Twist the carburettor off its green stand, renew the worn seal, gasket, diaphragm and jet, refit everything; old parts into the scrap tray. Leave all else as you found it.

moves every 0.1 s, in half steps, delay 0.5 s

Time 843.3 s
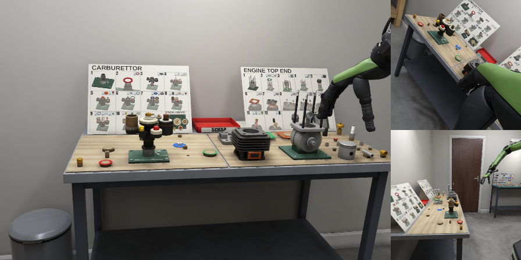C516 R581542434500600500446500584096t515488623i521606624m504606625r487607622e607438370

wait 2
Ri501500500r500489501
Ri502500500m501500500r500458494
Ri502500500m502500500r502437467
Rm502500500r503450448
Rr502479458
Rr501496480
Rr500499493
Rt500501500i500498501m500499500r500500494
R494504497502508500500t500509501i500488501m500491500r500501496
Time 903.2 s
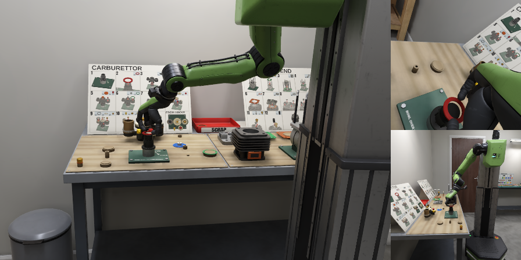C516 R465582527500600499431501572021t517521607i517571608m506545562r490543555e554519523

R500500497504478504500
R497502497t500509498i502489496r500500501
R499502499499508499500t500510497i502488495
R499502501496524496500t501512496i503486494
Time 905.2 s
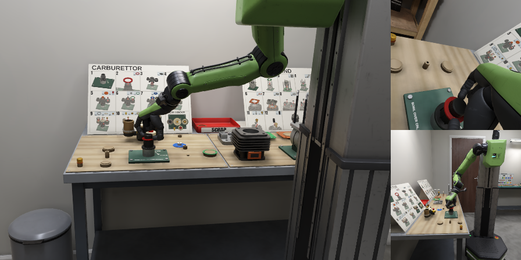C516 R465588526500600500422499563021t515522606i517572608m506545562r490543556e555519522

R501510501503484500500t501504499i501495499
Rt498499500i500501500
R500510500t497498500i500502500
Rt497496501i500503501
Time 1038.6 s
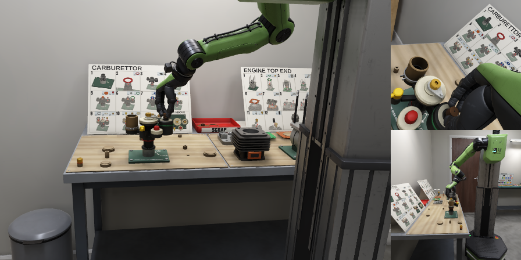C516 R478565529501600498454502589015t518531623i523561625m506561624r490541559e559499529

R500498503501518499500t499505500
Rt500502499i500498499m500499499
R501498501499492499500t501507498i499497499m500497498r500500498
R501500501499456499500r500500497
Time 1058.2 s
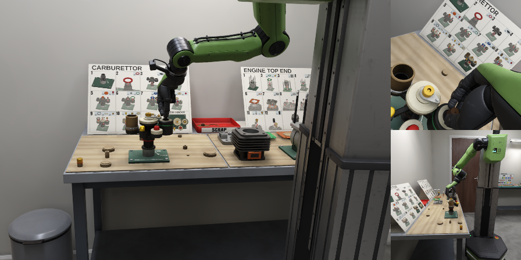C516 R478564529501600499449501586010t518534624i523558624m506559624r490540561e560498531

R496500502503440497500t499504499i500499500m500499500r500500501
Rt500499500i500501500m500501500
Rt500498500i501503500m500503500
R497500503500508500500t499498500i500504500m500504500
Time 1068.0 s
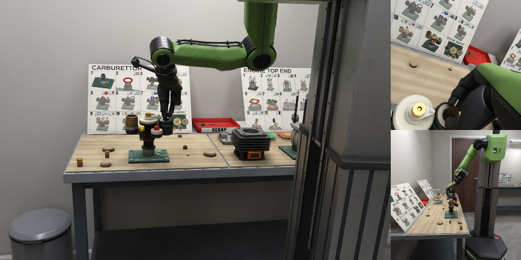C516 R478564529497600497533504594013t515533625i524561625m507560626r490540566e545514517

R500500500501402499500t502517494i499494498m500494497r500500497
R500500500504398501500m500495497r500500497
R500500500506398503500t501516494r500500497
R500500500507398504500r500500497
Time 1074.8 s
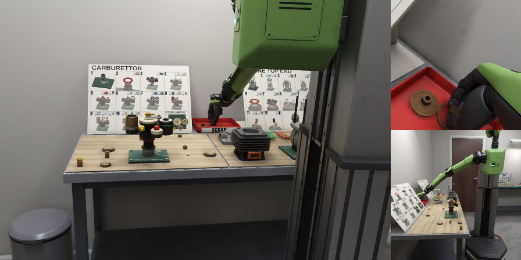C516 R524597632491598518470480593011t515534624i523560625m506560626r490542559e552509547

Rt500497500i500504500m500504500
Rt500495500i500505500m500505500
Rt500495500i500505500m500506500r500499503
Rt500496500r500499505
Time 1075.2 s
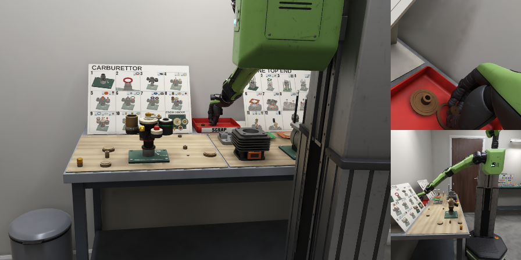C516 R524597632491598518471480593012t515534624i524561625m506560626r490542559e552509547

Rr500499505
Rr500499504
hold
hold
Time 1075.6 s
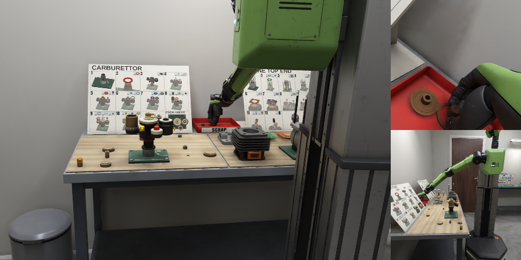C516 R524597632491598518470480593023t515528624i524567625m506566626r490542561e552509547

Rt501499500
R500496500
R500486500e500488500
R500472500e499474499
R500458497e501460501
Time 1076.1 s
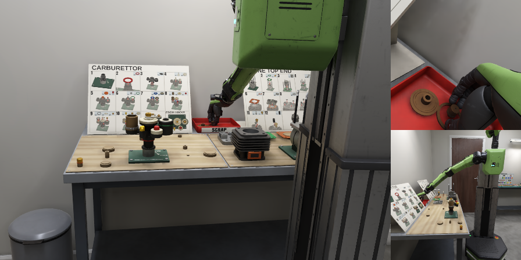C516 R524597632491598518471480593025t515527624i524567625m506568626r490540565e552509547

R500448497e502446504
R500446497e502444504
R501452499e501450501
R501454499e500456500
R500454500e500456500
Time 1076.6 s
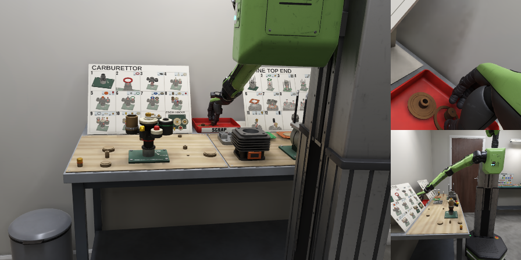C516 R524593633491598518471480594026t515526624i524567625m506568626r490540566e552504547

R500456500e500458500
R500456497e500458500
R500454497e501454501
R500456500e500458500
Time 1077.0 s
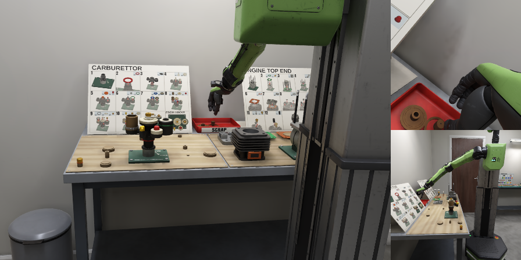C516 R524581633491598517471481594026t515526624i524567625m506568626r490540566e552492547

R501468499e495474493
R501484499e495490493
hold
hold
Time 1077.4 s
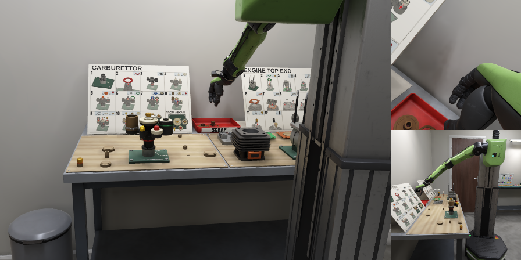C516 R524571632491598517471481594026t515526624i524567625m506568626r490540566e552482547

R499498501
hold
hold
R495498479500508494500t500498500i500502500m500502500
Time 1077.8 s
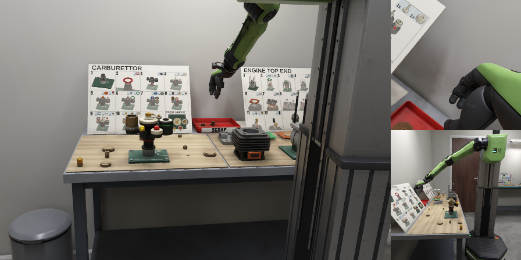C516 R524566632491598518470480593026t515526624i524567625m506568626r490540566e552479546

R493498455502516489500
R493496434508520486500
R494496421515520487500
R494496410521518486500
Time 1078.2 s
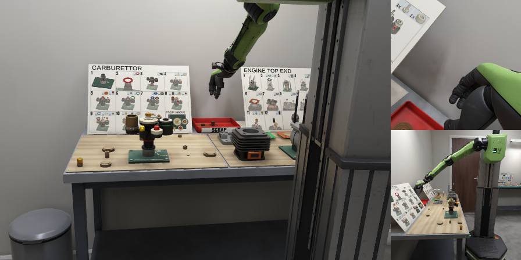C516 R524566633491598518470480593026t515526624i524567625m506568626r490540566e552478547

R491494404524516486500
R479494399517510488500
R463496395507502490500
R446494399497490492500
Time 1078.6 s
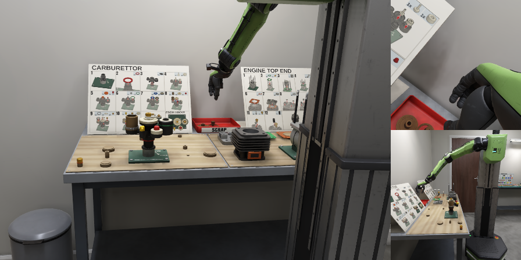C516 R523565622501597523480478596030t515524624i524569625m506570626r490540566e553465551

R431490406489480498500
R420490415486478501500
R415492418486478501500
R413490420486476501500
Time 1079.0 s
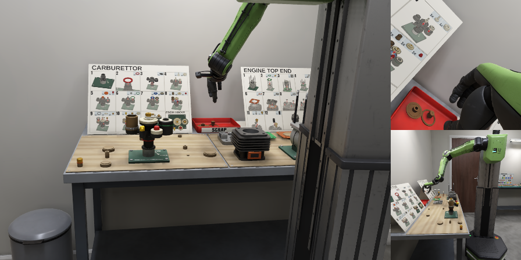C516 R518563599514592536486466593030t515524624i524569625m506570626r490540566e554465551

R413488423487476502500
R413488423487476502500
R413490423487474502500
R413490423487474502500
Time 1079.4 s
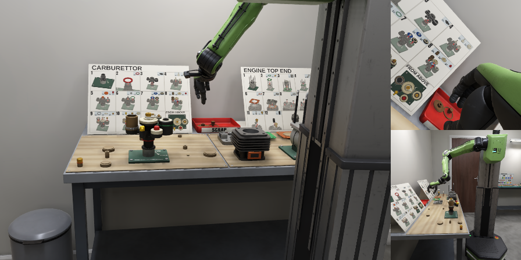C516 R503562581510595531473473592030t515524624i524569625m506570626r490540566e552466551

R413488423489474503500
R413488423490474505500
R413488423492474503500
R413490420492474503500
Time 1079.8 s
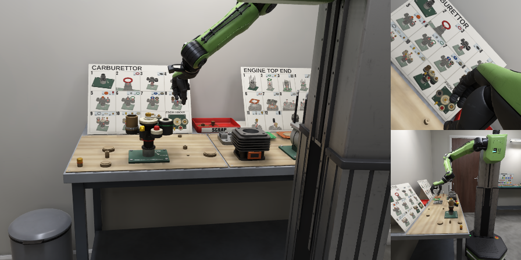C516 R484559564504597523457481588030t515524624i524569625m506570626r490540566e552477547

R412492421492476500500
R413502423491474498500
R415514424493472496500
R419534428493472496500
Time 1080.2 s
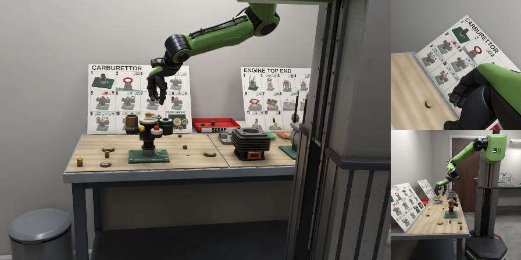C516 R465557546499599515441487579030t515524624i524569625m506570626r490540566e549495537

R424556432493470496500
R429570435493470496500
R431572436493472499500
R434570439494476500500
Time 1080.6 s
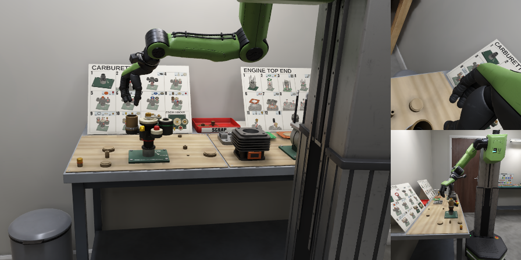C516 R445556529497600509426492567030t515524624i524569625m506570626r490540566e537513519

R438566446496478499500
R453552457499482499500
R468534470499488501500
R485516486
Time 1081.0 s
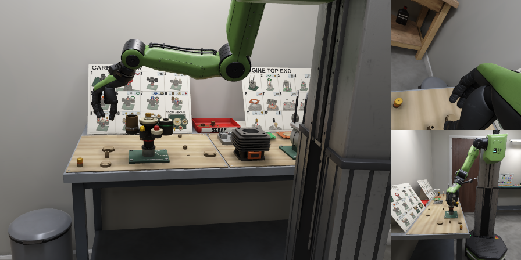C516 R429569514499600503413498550030t515524624i524569625m506570626r490540566e523522501

R497506494
R501500499500500500500
hold
R500504503
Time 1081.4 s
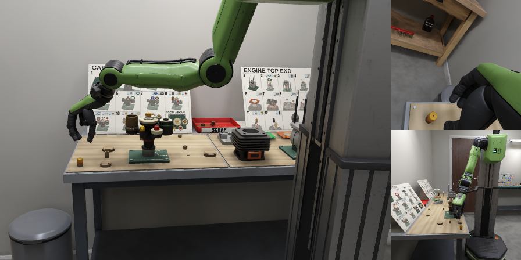C516 R416581503500600501407500536030t515524624i524569625m506570626r490540566e512523491

R500522503499500499500
R500538503
R500544500499500499500
R500540500
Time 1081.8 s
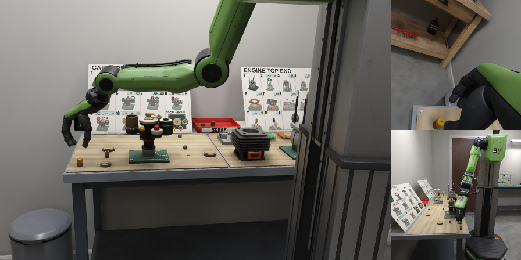C516 R415583501499600500406499534030t515524624i524569625m506570626r490540566e511523491

R499534501497500500500
R500528500
R503514500
R501504501500500500500
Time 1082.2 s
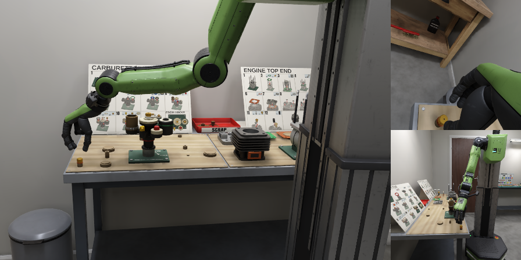C516 R415589502500600500406500535030t515524624i524569625m506570626r490540566e509523490

hold
Rt500504500i500496500m500495500
Rt500505500i500495500m500494500
Ri500495500m500494500
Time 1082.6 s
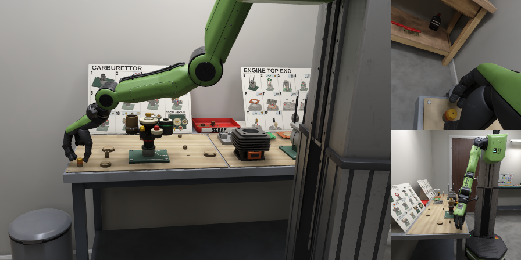C516 R415596502500600498406501535030t515524624i524569625m506570626r490540566e507522489

Rt500504500i500495500m500494499
Rt500503500i500495500m500494499
Rt500503500i500495500m500495500
Rt500504500i500495500m500496500
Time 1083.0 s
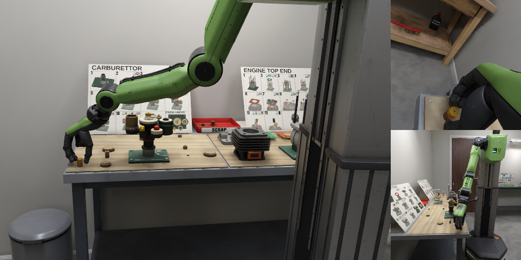C516 R415596502500600498406501535026t515526624i524567625m506567626r490540566e507522489

Ri500494500m500496500
Rt500499500i500499500m500495500
Rt500503499i499498499m500499499
Rt501509497i499497498m500499498r500500499
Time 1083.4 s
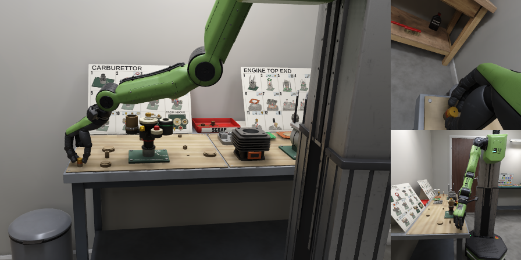C516 R415596502500600498406501535014t515531624i524561626m506559625r490540566e507522489

Rt501511497i499496498m500499498r500500497
R499498499t501509498
R499492499i499495499m500497499r500500497
R499484499r500500497
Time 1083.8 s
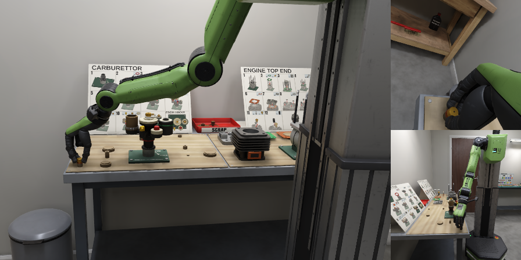C516 R415596502500600498406501535011t515530625i524558626m506556626r490540566e507522489

R500480500m500496499
R500476500r500500497
R501474501500500500500i499494498
R500472500t501509498r500501497
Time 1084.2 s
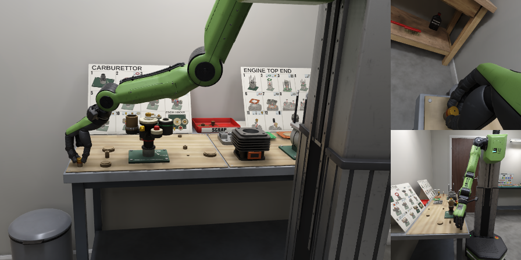C516 R415595502501600498406501535010t515533624i524558625m506557625r490540563e507522489

R500482500500500500500
hold
R500498500t501509497m500496498r500501499
hold
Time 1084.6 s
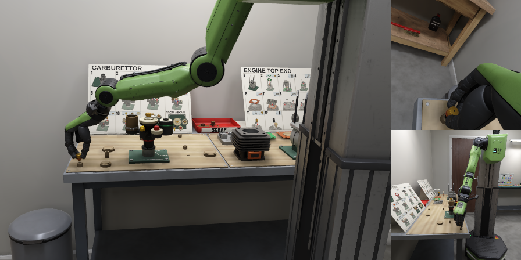C516 R415591502500600499406501535010t515533624i524558626m506557625r490540559e509523490

R503496500500500500500r499501499
R514482505500502500500
R532464513501506501500r500501499
R552440521501508501500
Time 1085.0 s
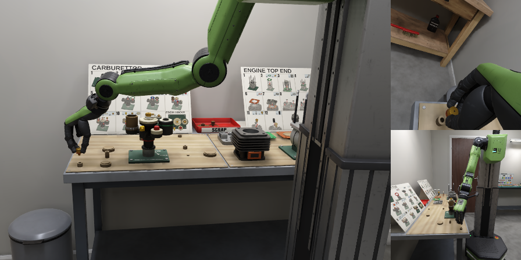C516 R415588502500600499406501535009t515533624i524558626m506557625r490541557e510523490

R566422526504512501500t501510497
R571412530504514501500t501511497i499494498m500495498
R573412530506516500500
R576414530506518500500
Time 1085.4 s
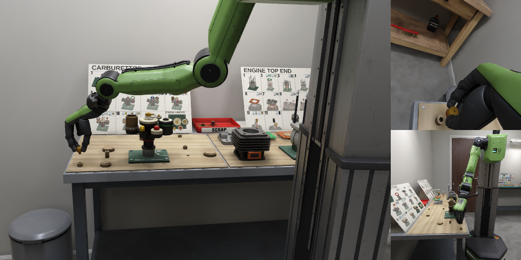C516 R417585503500600500407500537009t515533624i524558626m506557625r489543556e514523492

R579422532507520501500
R592448539506518503500
R605474545503516506500
R608492545499512507500
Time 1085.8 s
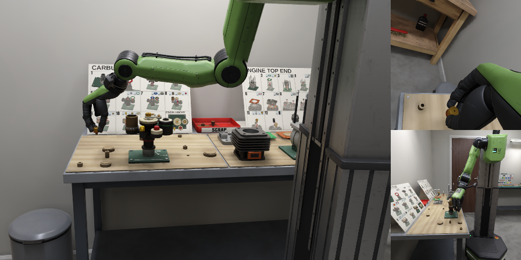C516 R432567509499600503411497545009t515533624i524558626m507557625r490543555e530522504

R602498545495508506500
R594508543492506500500
R579518538488506495500
R553528525490506493500
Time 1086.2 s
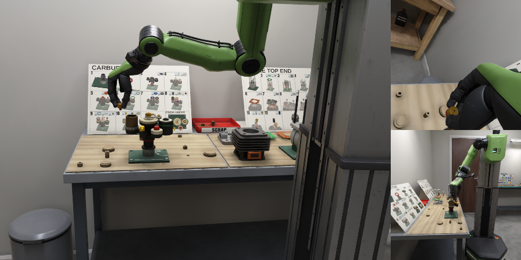C516 R451553517497600507418493557009t515533624i524558626m507557625r490543555e547510522

R532534513494504495500
R519524504497504497500
R510508501
hold
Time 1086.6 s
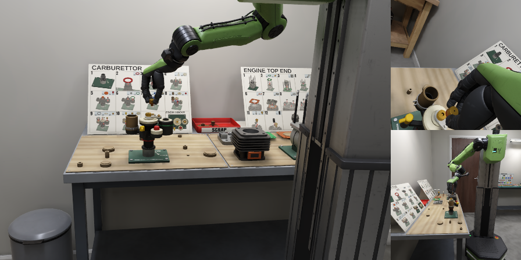C516 R472554527494600503421493562009t515533624i524558626m507557625r490543555e555478546

hold
R499512501501494499500
R497520500503490497500
R499520499501490499500
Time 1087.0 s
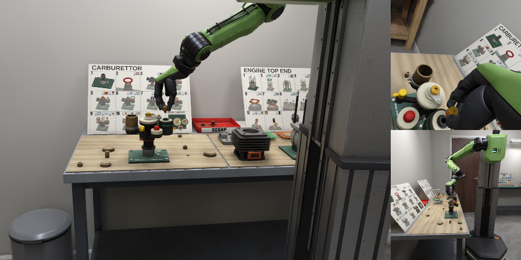C516 R478559529497600499423499564009t515533624i524558626m507557625r490543555e557477546

R499514499500490500500
R499510501500490500500t502510497m499495497
R499508501500490500500
R500506500
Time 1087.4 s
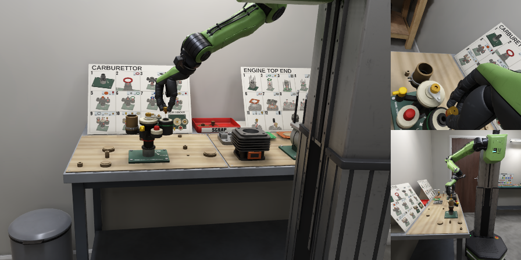C516 R478561530498600500422499562009t515533624i524558626m507557625r490543555e559480544

hold
hold
R499502499501518499500t502513496i498494498
R499502499501538499500t502514496i498493498
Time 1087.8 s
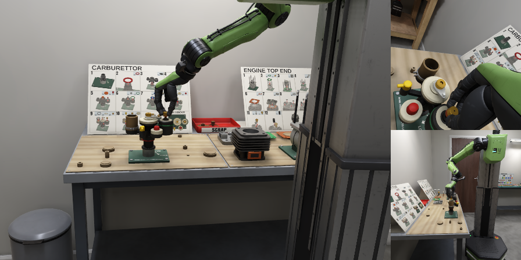C516 R478564529499600500416499555009t516532624i524557626m506555624r490543555e560481543

R499502499499556499500
R497502500497572497500i499493497
R497502500496578496500
R497502500494580497500
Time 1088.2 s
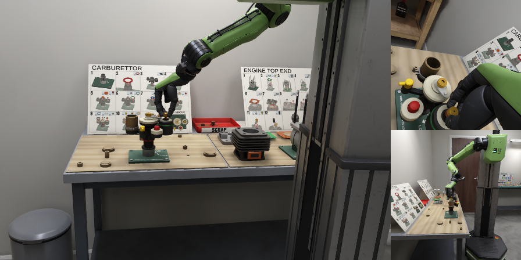C516 R478564529499600500417499556009t516532624i524557626m506555624r490543555e560483541

R497502500496580499500
R497502500496580499500
R499500501499578501500t505514496m500495498
R499500499502574504500t504511497i499495499m500496499
